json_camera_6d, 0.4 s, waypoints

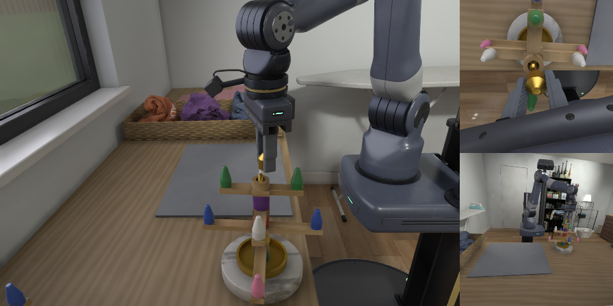R 65 13 559, 5 90 44, -21 -42 88, 27. Camera 524, -5 -90 -44
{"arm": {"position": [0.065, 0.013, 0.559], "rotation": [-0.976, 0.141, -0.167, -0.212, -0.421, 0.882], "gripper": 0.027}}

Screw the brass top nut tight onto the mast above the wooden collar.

{"arm": {"position": [0.055, 0.027, 0.562], "rotation": [-0.978, 0.135, -0.159, -0.202, -0.423, 0.883], "gripper": 0.016}}
